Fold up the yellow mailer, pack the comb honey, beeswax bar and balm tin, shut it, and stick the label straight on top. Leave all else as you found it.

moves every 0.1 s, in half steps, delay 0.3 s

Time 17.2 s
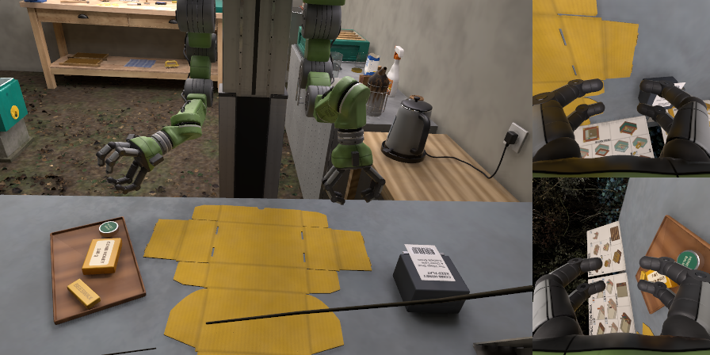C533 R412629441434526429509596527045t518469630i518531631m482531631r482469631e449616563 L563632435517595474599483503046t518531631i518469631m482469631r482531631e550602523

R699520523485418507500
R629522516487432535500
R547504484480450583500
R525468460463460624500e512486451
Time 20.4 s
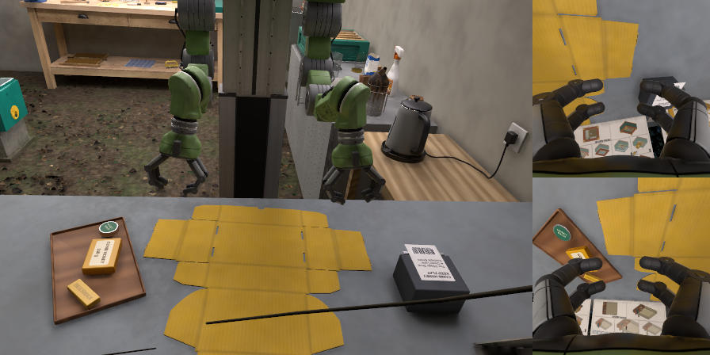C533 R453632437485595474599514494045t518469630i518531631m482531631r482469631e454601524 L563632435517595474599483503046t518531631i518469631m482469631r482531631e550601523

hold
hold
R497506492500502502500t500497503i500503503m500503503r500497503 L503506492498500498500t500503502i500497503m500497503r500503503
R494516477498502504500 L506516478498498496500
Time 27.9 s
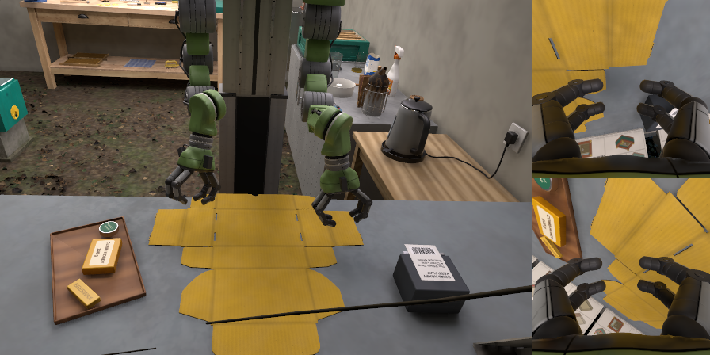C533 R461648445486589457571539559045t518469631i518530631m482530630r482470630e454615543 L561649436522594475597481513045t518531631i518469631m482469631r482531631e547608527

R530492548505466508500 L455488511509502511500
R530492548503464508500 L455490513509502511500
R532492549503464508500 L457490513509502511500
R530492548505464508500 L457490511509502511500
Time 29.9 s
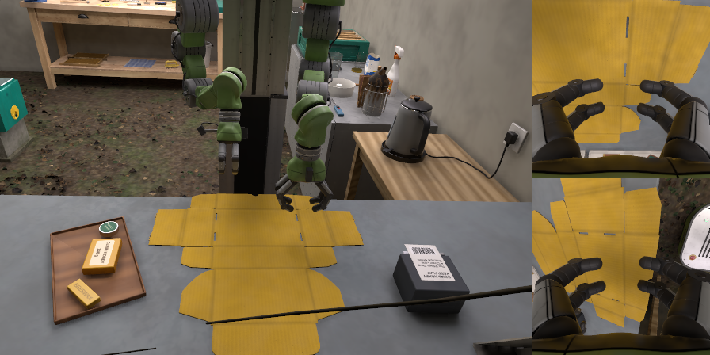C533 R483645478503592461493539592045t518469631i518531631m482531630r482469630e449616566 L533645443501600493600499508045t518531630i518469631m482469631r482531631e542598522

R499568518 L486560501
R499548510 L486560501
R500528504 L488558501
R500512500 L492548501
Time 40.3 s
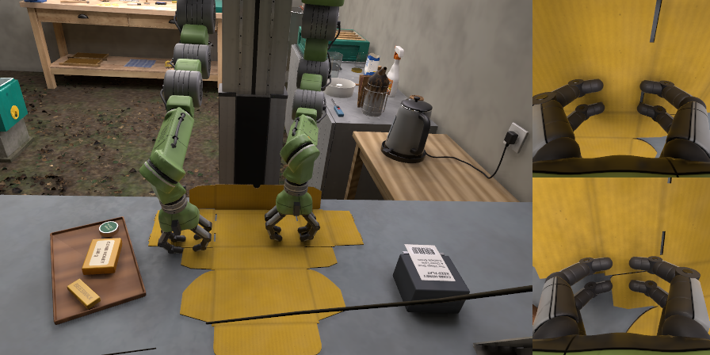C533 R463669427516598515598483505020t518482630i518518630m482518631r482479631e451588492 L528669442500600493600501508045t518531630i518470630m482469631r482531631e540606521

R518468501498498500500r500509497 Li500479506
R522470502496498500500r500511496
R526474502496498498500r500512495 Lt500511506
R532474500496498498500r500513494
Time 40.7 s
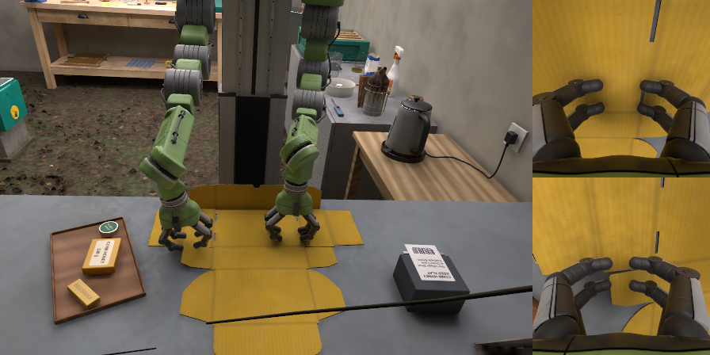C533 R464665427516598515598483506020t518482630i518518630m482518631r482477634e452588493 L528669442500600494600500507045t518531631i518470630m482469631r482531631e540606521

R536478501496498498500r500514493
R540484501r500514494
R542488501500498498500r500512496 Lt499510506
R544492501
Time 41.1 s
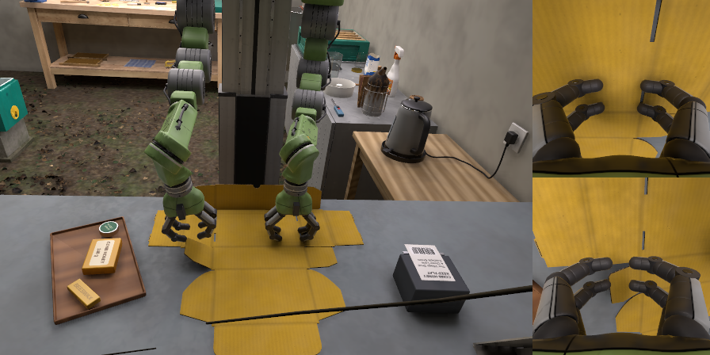C533 R466659428516598511598483506020t518482630i518518630m482518631r482477633e453588497 L528669442500600494600500507046t519531631i518469630m482469631r482531631e540606521

R540496501r500502502
R540498501502498500500r500498504
R538500501r500495505
R534504501500500500500r500493505
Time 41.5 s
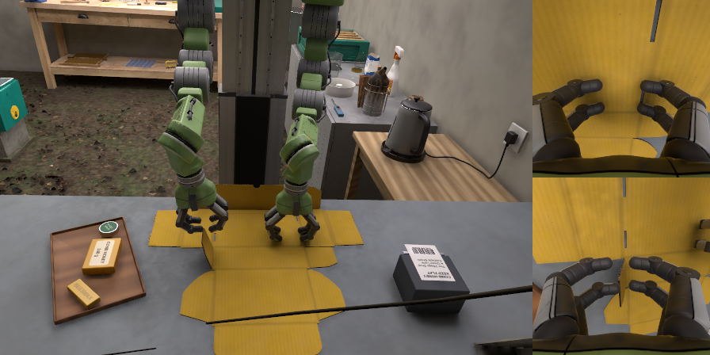C533 R474653428517598508598483507020t518482630i518518630m482518631r482491625e456587499 L528669442500600493600500508046t518531631i518468630m482469631r482531631e540606521

R526512500500500502500r500492505
R516522497498500506500r500491505
R510530495495500508500r500490506 Li500481507
R511530489491498509500r500493503
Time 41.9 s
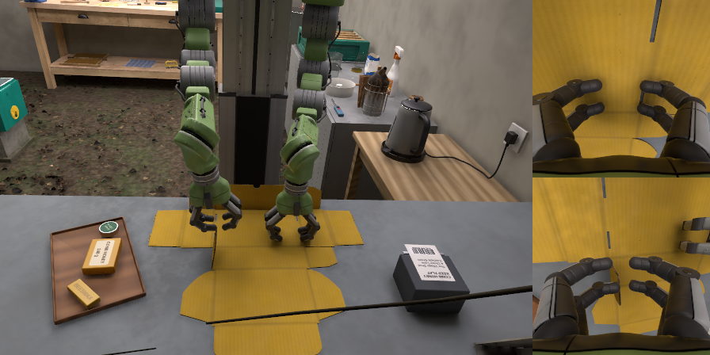C533 R482652429517598508598483507020t518482630i518518630m482518631r482490627e460587499 L528669442500600493600500508046t518531630i518468630m482469631r482531631e540606521

R519522481487500511500r500496501 Lt500511506
R528520480485500511500
R532520480483500509500r500500499 Li500482507
R533524484485500509500r500502499
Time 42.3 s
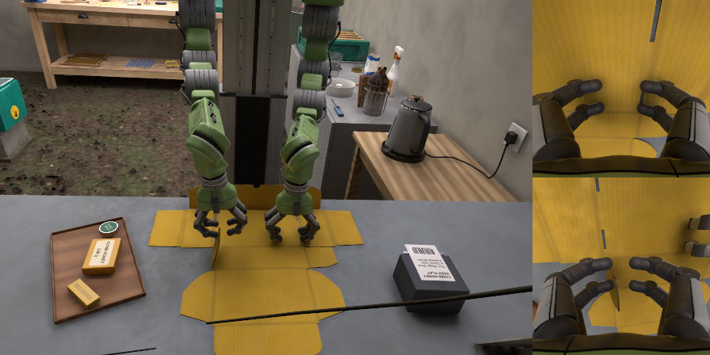C533 R485656428512599504599488508020t518482630i518518630m482518631r482480633e462589500 L528669442500600493600500508046t518531630i518468630m482469631r482531631e540606521

R531526488489500507500r500503498
R529528490494500504500r500504498
R527530492
R523528494r500504499
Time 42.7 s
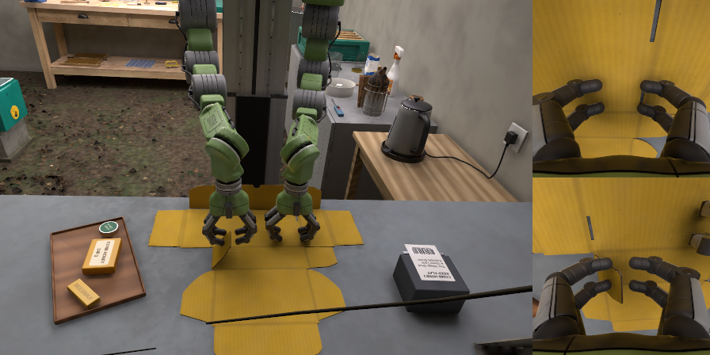C533 R490660425504600493600496509020t518482630i518518630m482518631r482478632e467593502 L528669442500600493600500507046t518531630i518469630m482469631r482531631e540606521

R516522495t500501500
R510514495r500501500 Li500482507
R506508494t500503499
R504504494
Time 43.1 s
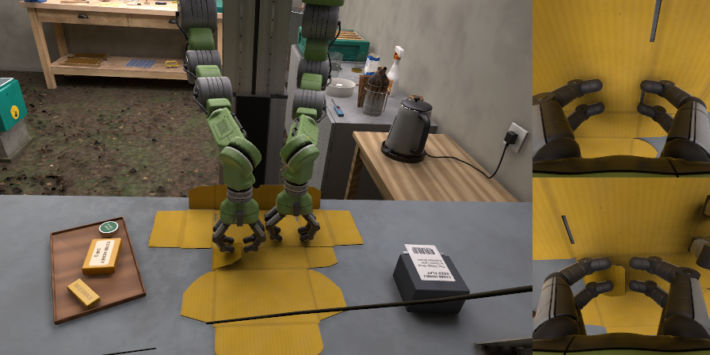C533 R495666424502600491600498509021t519480631i518518630m482518631r482481631e470594502 L528669442500600493600500508046t519531630i518469630m482469631r482531631e540606521

hold
hold
R499496492t500498500i500505500m500504500r500495500 Li500483507
R493486491t499491501i500510500m500510500r500489500
R483474489502498498500t499485501i500512500m500512500r500487500
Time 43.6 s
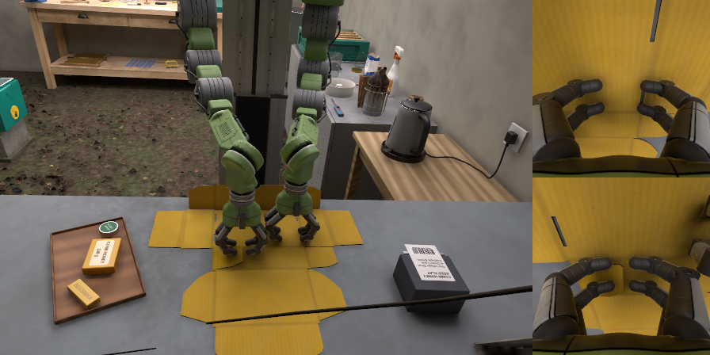C533 R496668425502600490600498509021t519481631i518518630m482518631r482483630e471595502 L528669442500600493600500508046t519531630i518469630m482469631r482531631e540606521

R471466490504498496500t499484502r500489500
R462464495508498495500t500486502
R460468501513498493500t500490502
R472474504513498493500t500499499 Lt499510506
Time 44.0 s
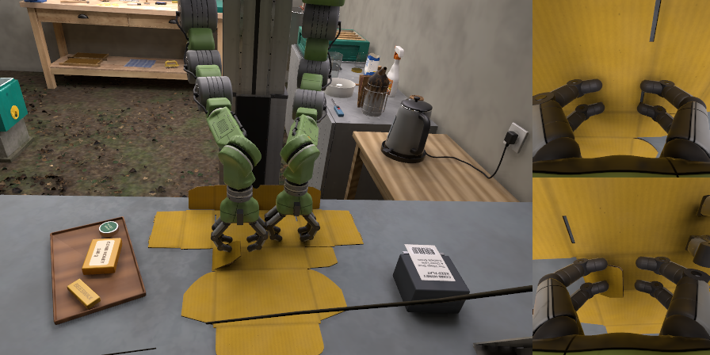C533 R494664424503600491600498509038t518473630i518528630m482528631r482472630e470594502 L528669441500600493600501508047t519531630i518468630m482469631r482531631e540606521

R484476503510500495500t500505500i500498499m500498499r500503499
R492478499t500509499i500494498m500494498r500507498
R498480500502502500500t501505499i500501500m500501500r500501500 Li500484507
R498480504500510502500r500499501
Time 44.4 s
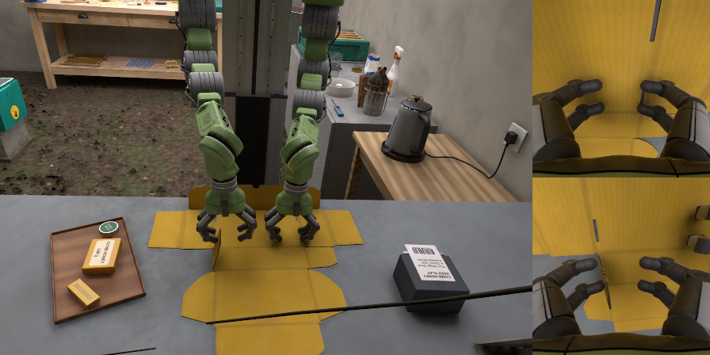C533 R488658425508600497599493510052t518462632i518531630m482531631r482468630e465591501 L528669441500600493600501508047t519531630i518468630m482469631r482531631e540606521

R496476506500520502500
R491478515500528502500e494506526
R486482525498532502500e491518533
R477490538498536502500 Le501524514
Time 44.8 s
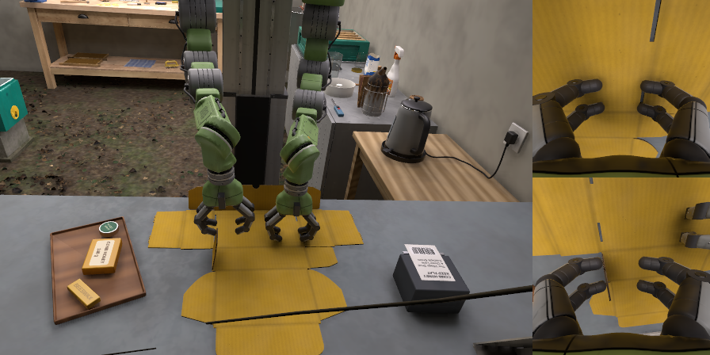C533 R486652426508600498600492504045t519470630i518530630m482530630r482470630e464589501 L528669441500600493600501508047t518531630i518468630m482469631r482531631e540606521

R468496552498538502500
R463500559500538502500
R461502561500536502500 Li500485507
R461504563500538502500
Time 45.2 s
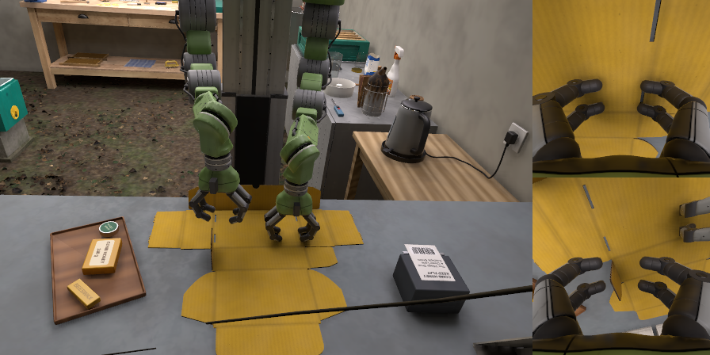C533 R482648433506600494598493480045t519469630i518531630m482531630r482470630e462592509 L528669441500600493600501508047t518531630i518468630m482469631r482531631e540606521

R461504565500538502500
R461504563500538502500 Lt500509506
R461504563500538504500e483522567 Le501518514
R461504563500538504500e485532565 Le501516514
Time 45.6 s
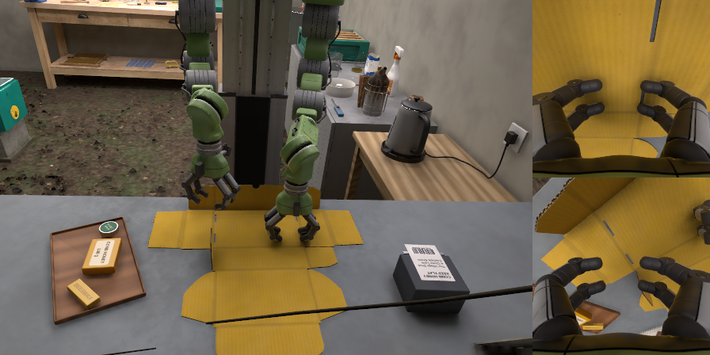C533 R474647447503599491588493454045t519469630i518531630m482531630r482470630e458597525 L528669441500600493600501508047t518531630i518468630m482469631r482531631e540606521

R461506561500536502500
R466516552500530502500
R475530540502524502500
R486550521502516502500
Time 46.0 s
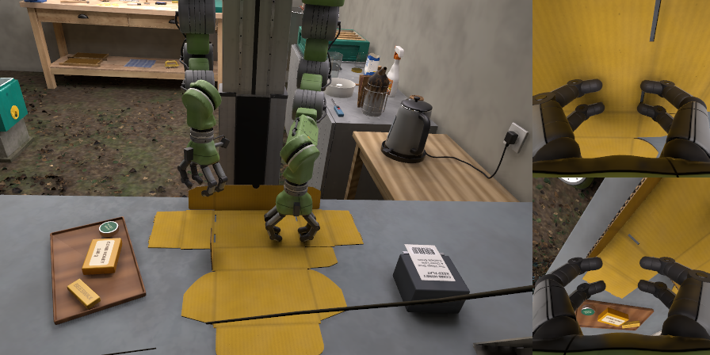C533 R465647461499599488573493432045t519469630i518531630m482531630r482470630e454602540 L528669441500600493600501508047t518531630i518468630m482469631r482531631e540606521

R496564506 Li500486507
R501566492502498500500
R503556484500490500500
R508540473500482500500
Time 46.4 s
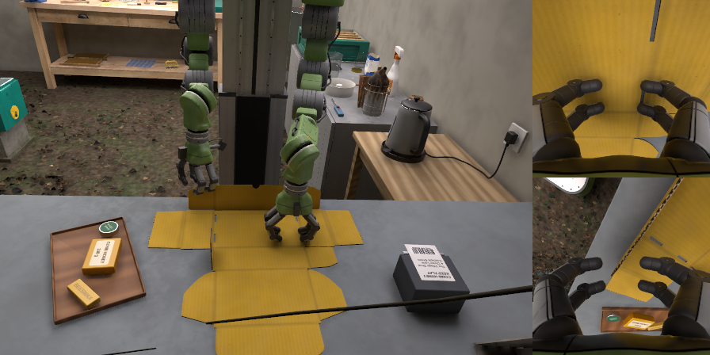C533 R461655469496599488561493421045t519469630i518531630m482531630r482469630e452605550 L528669441500600493600501508047t518531630i518468630m482469631r482531631e540606521

R511524463500476500500
R513512459500470500500
R515506461500468500500
R517502467500466500500 Lt500508505
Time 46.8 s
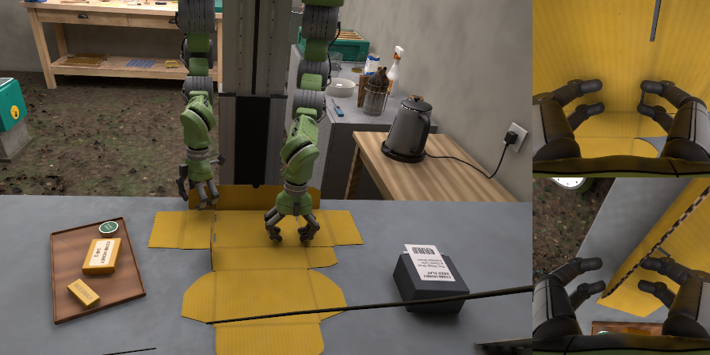C533 R461665465497599489568493427045t519469630i518531630m482531630r482469630e452609549 L528669441500600493600501508047t518531630i518469630m482469631r482531631e540606521

R518500471498464500500
R524498476498462500500 Li500486508
R528496476500464500500t499500500
R534496476500466500500
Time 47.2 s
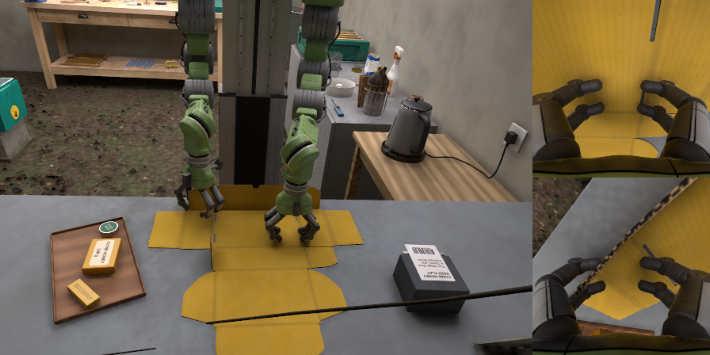C533 R464666458500599488584493446046t519469630i518531630m482531630r482469630e453610541 L528669441500600493600501508047t519531630i518469630m482469631r482531631e540606521

R542496479500468500500
R545498485500474500500t500501500
R549498492500480500500t500502500
R552500500502480498500t500504500 Lt500506505
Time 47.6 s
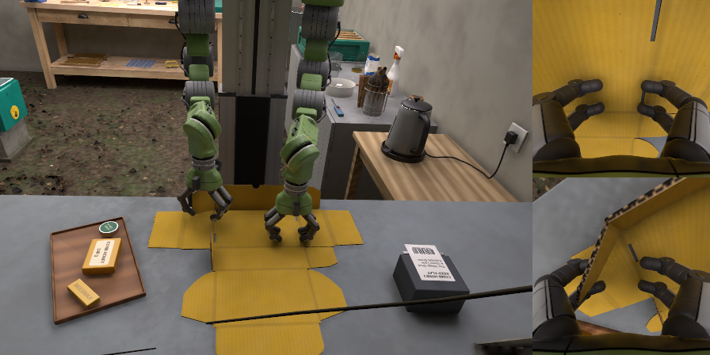C533 R470664454503599488595493470047t518468631i518531630m482531630r482469630e454609537 L528669441500600493600501508047t519532630i518469630m482469631r482531631e540606521

R554502506506478498500t500507499r500498501
R553504512508476499500t501509499r500495502
R553506516510476499500t501511498r500492502
R549508520512478499500t501512497r500489503 Lt499505505
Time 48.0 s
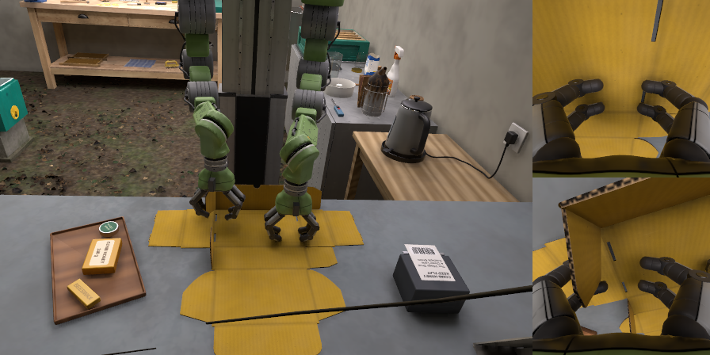C533 R480663453505599489599493487052t518463632i518531630m482531630r482474629e457608533 L528669441500600493600501507047t518532630i518470630m482469631r482531631e540606521

R545504519512482499500t500506498r500498500 Li500485507
R538508525510488499500t500503499 Li500485507
R530510526508492501500t500501500 Lt500505505
R520510522508496501500t500499500r500501500 Lt500505506
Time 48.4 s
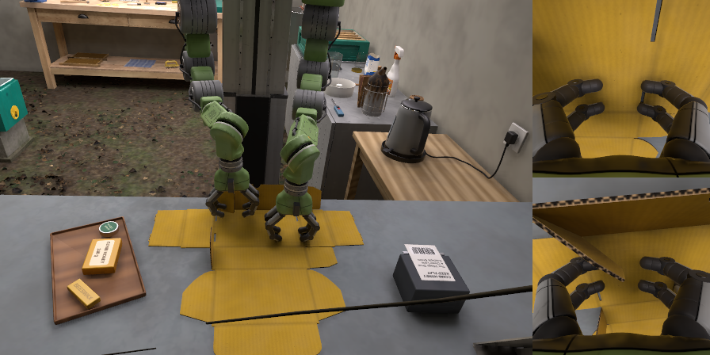C533 R489663456507600497600494503043t519472630i518531630m482531630r482468631e461606530 L528669441500600493600501507047t518532630i518469630m482469631r482531631e540606521

R513508513t499498500r500501500
R508504505t499497501
Rt500497501
Rt500497501
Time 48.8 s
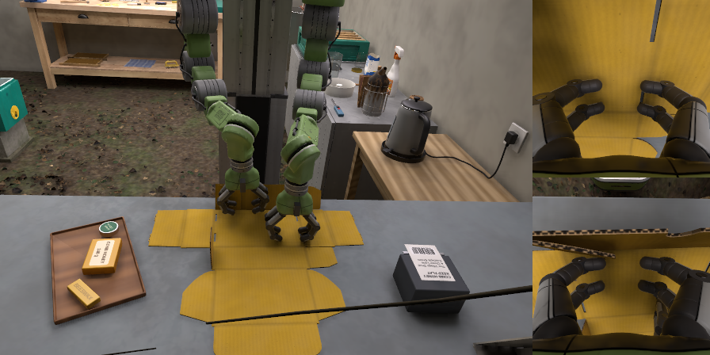C533 R496665463506600504599493510041t519473630i518531630m482531630r482468631e463606531 L528669442500600493600501507047t518531630i518468630m482469631r482531631e540606521

hold
Rt500498500
Rt500498500 Lt500506505i500487507
hold
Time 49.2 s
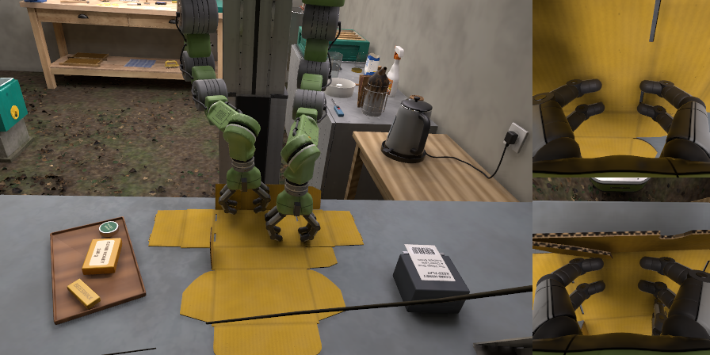C533 R496665463506600504599493509045t518470630i518531630m482531630r482469631e463606531 L529669442500600493600501507047t518530631i518468630m482469631r482531631e540606521

hold
R498504496 Lt500506505i500487508
R498506496
Li500488508
Lt500506505
Rt501500501
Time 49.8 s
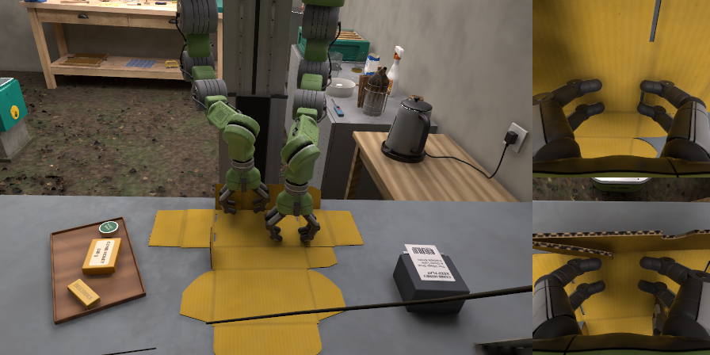C533 R496665463507600504599493509047t518468630i518531630m482531630r482469631e463606531 L528669441500600493600501507047t518531630i518468630m482469631r482531631e540606521

hold
R498502494
R495498488498500500500t500501500
R490492479494502500500
R482486471488502499500 Lt500505505
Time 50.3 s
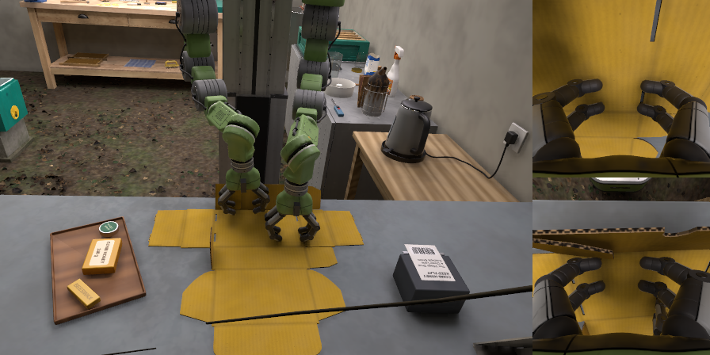C533 R496665463506600504599493509047t519468631i518531630m482531630r482469631e463606531 L528669441500600493600501507047t518531630i518469630m482469631r482531631e540606521

R481486464488502499500 L501542508
R485486459490500499500 L501538508
R497492454494500502500 L501532508
R508500446498500506500 L501524508i500487507
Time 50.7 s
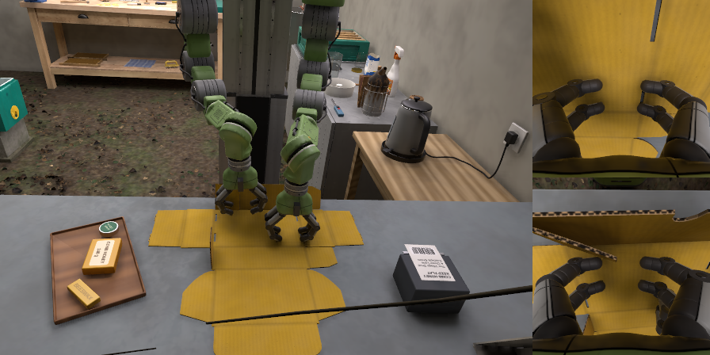C533 R494663460507600501599493509046t519469631i518531630m482531630r482469631e462606531 L528669441500600493600501507047t518531630i518469630m482469631r482531631e540606521

R514508443497500508500 L503512510
R514508445497502508500 L503496510498494500500t500503502i500491504m500501500r500499500
R499510456498502506500 L503474512498490500500t500498499i500502500m500505499r500495499
R478510470498500504500 L501446514498484500500t500493496i500510496m500508498r500492498
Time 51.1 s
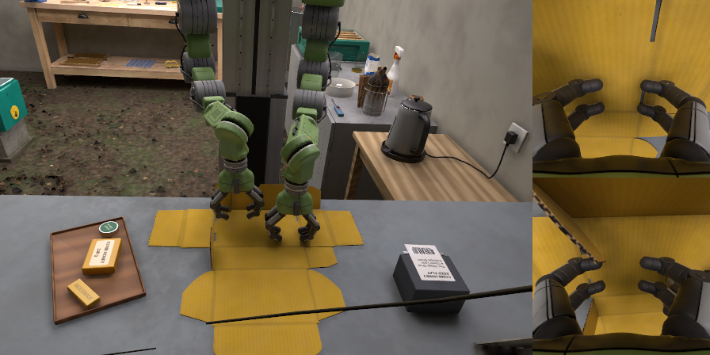C533 R492661450505600495599495509046t519469631i518531630m482531630r482469631e463604525 L528669442500600494600501507046t518531632i518469632m482469631r482531631e540606521

R461514481 L501422514496480500500t500491495i500516493m500510496r500490496
R459522489 L503418516498478500500t500501499i500500498m500496501r500504501
R468530496e492506495 L508430523498474500500e503482510
R482534499 L516450531500470500500
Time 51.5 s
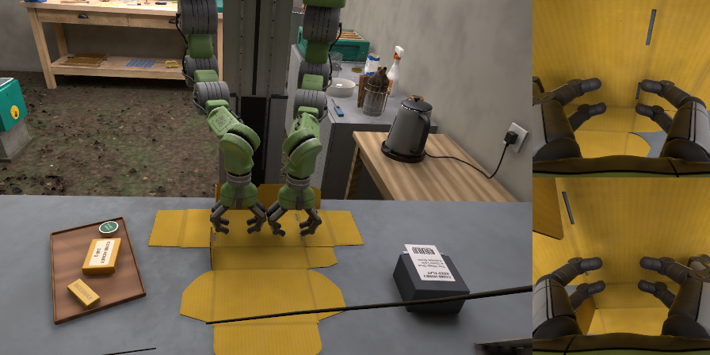C533 R492664439501600495600500509046t519469631i518531630m482531630r482469631e466602517 L529663443500600493599501514045t518530632i518469633m482473630r482527630e540605524

R494530500 L523474540500468502500
R500528502i500500501 L526490548500466502500
R500534504 L526498554500464502500
R500536504t499499502i500500503 L526502552500462500500
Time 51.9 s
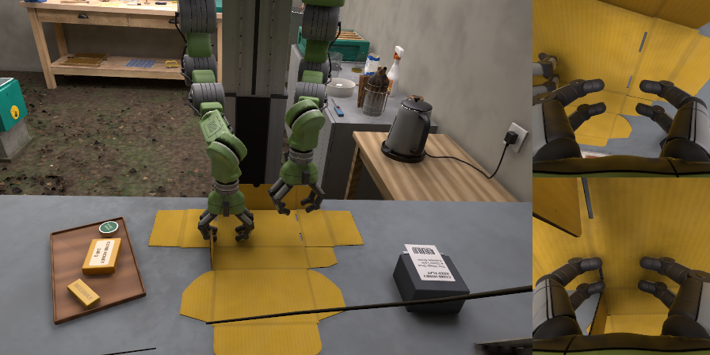C533 R485669438501600494600500509046t519469630i518531630m482531630r482469631e463603516 L531649447501600491595502532044t518530631i518470631m482470630r482530630e541601528

R498538504t499499503i500500504m500500501 L528504550500462500500
Rt499499504 L528506548500464502500
R498538504i500501505r500501501 L526504548500464502500
Rt500499505i500501506 L524504548500464502500
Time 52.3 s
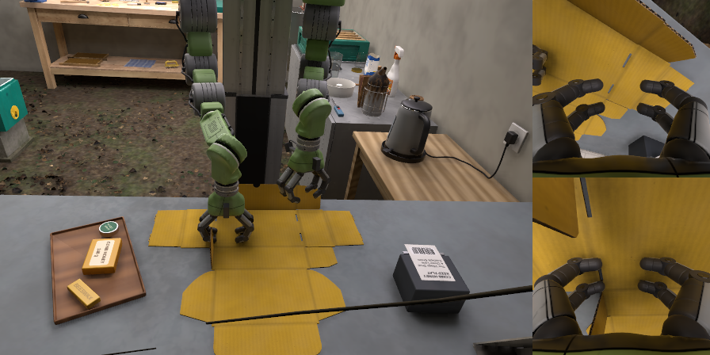C533 R485670437501600493600500509045t519469628i518531628m482531630r482468630e464603515 L536647459502599489583504555045t518531631i518469631m482469631r482531631e544603539

Re498512506 L525504546500464500500e508510549
Rt500498505i500501506e498510506 L525504544500466500500e507516545
Rt500498505i500502506m500501501r500501501 L521504538500470500500e505512538
Rt500498506i500502507 L514504525502480500500e504504526
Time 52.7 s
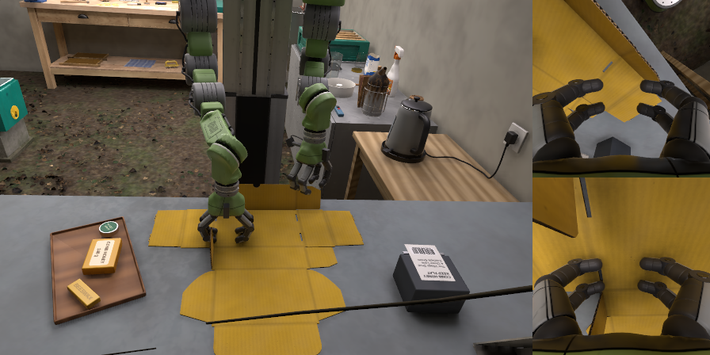C533 R485670437500600493600500509045t518470628i518531628m482530630r482468630e464603514 L542647470503599488565507575045t518531631i518469631m482469631r482531631e546604551

L507504511502488500500
Rm500501501 L502502500
Ri500503507r500502500
Rm500500499
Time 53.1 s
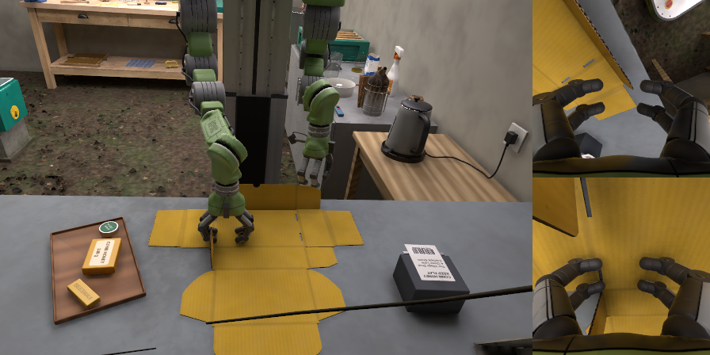C533 R485670437501600494600500509045t518469629i518530629m482530630r482469631e464602514 L546648479505599488549508587045t518531631i518469631m482469631r482531631e547606560

hold
Rt500497506i500504507
hold
L499504490
Ri500505507r500499500 L499506488
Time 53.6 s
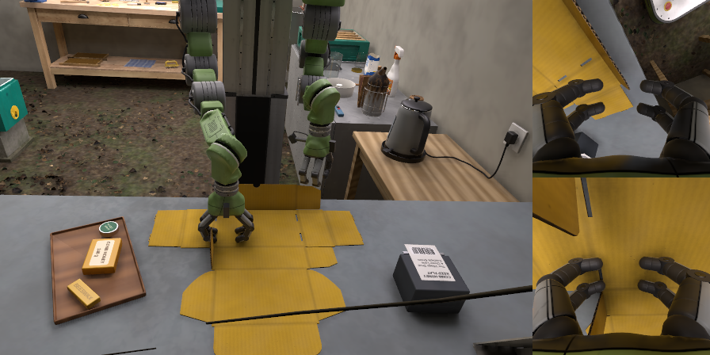C533 R485669437501600494600500509044t518470630i518530630m482531630r482469631e464602514 L547648480506599489546508588045t518531631i518469631m482469631r482531631e547606560

L499508488
hold
Rt500496505i500506506
hold
hold
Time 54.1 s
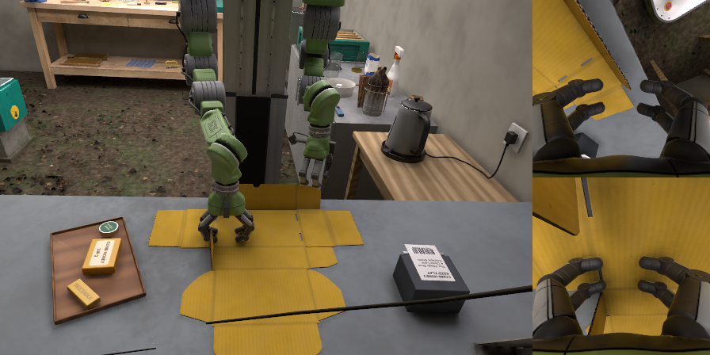C533 R485669437501600494600500509044t518470631i518530630m482531630r482470631e464602514 L547648479506599489546507588045t518531631i518469631m482469631r482531631e547606559

L501512492
Ri500507506 L501524492
R498544504i500507506 L501542492
Rt500495505i500508507 L501558492
L501566490502504498500
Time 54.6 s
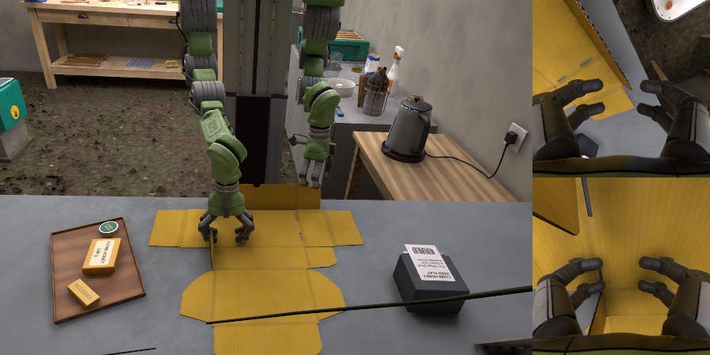C533 R485669437501600494600500509044t519470631i518530630m482531630r482469631e464602514 L547650479506599489546507588045t518531631i518469631m482469631r482531631e547607559

L499560484500508498500
Ri500509507 L496544470500514500500
L495528458500522500500
L495514454500528500500
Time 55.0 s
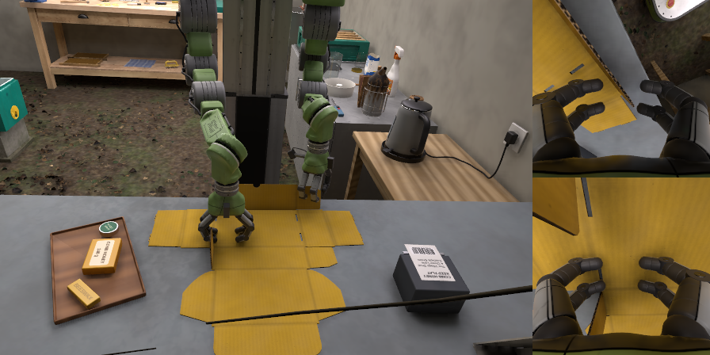C533 R485669437501600494600500509044t519469631i518530630m482531630r482469631e464602514 L548661478506599490548506588045t518531631i518469631m482469631r482531631e547611560

Ri500510507 L493508455500532500500
L489502459500534500500
L486496467500536500500
Ri500511507 L484494471500536500500
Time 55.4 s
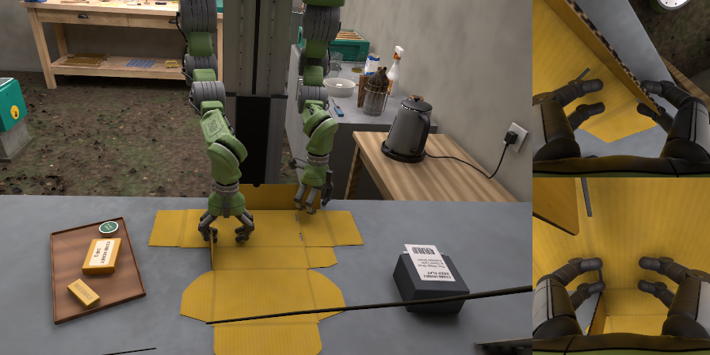C533 R485669437501600494600500509044t519469631i518530630m482531630r482469631e464602514 L547666470504599489562507578045t518531631i518469631m482469631r482531631e547613554

L480494470500536500500
Rt499495505 L470492470500536500500
Ri500512507 L462492471500532500500
Rt499494505 L458494475500526502500
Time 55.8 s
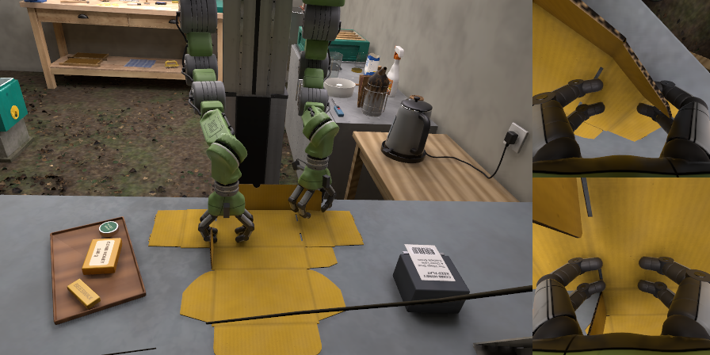C533 R485669437501600494600500509044t519469630i518530630m482531630r482469631e464602514 L544665465501599488580506559046t518532631i518469631m482469631r482531631e547613548

L455496479500522502500t500498499
Ri500513507 L451500486502520502500
L446502494504522502500t500493498
Rt500494506 L444504500508524503500r500504502
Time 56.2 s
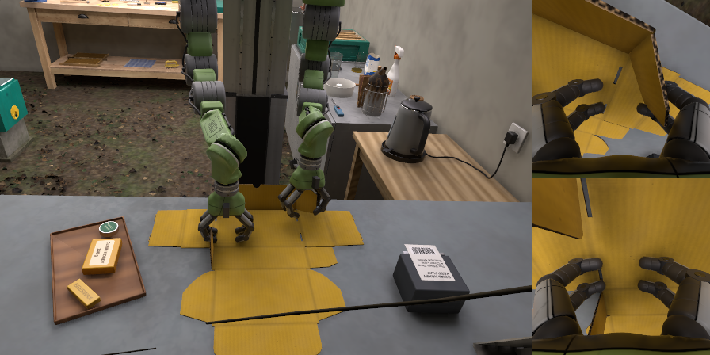C533 R485669437501600494600500509044t518470630i518530630m482531630r482469631e464602514 L538663460498599488591507541049t518534631i518469631m482469631r482531630e545612543

Ri500514507 L443506506512526503500t500490498
Ri500515507 L447510510512522503500t500488497r500511504
Rt500494506 L451508510512520503500t500493498r500504501
L459512515512514503500r500500499
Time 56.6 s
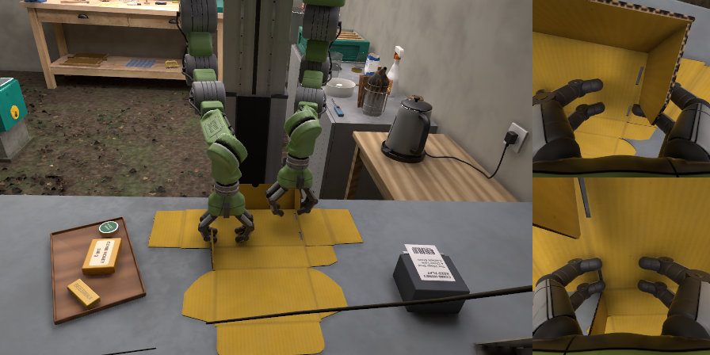C533 R485669437501600494600500509045t518469630i518530630m482531630r482469631e464602514 L526661459495600492597507522050t518535631i518469631m482469631r482526629e542610539

Ri500515507 L465514517510508503500
Rt501493506 L475514516t500500499
L485512511506500500500t500501500
L492508501t500502501
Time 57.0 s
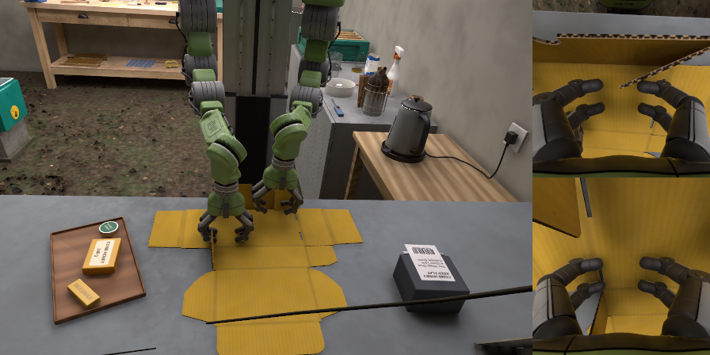C533 R485669437501600494600500510045t518470630i518531630m482531630r482469631e464602514 L516663463493600500599507509041t518526629i518469631m482469631r482532631e539608536

Rt500492506i500515508 Lt500503501
L500504496t500503501
Lt500503501
hold
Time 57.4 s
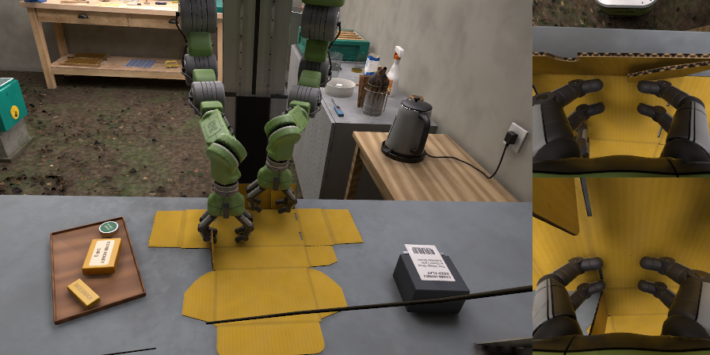C533 R485669437501600494600500510045t519470630i518531630m482531630r482469631e464602514 L513665466493600503599507509042t518527629i518469631m482469631r482531630e538608537

Lt500502501
Lt500502501
Rt499491506
Lt500502501
L500504498
Lt500501501
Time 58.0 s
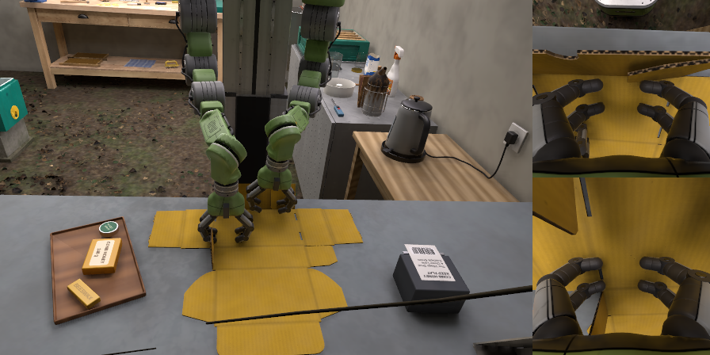C533 R485669437501600494600500510045t519470630i518531630m482531630r482469631e464602514 L514665466493600503599507509045t518531630i518469631m482469631r482531630e538608537

hold
hold
L503498490500500500500t500493501i500506500m500506500r500495500
L507490486498500500500t500487500i500511500m500511500r500489500
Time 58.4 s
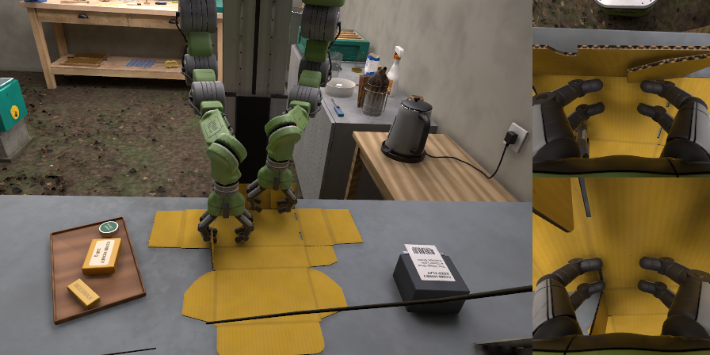C533 R485669437501600494600500509045t518469630i518531630m482531630r482469631e464602514 L514665466493600503599507509046t518531630i518469631m482469631r482531630e538608537

Rt500491506 L512476479496498500500i500512500m500512500r500488500
L516464473496496500500t500500499i500503499m500502499r500498499
Ri500516507 L520456473t500497497i500508496m500508496r500492496
L522456476498498500500t500491495i500515491m500515491r500485492
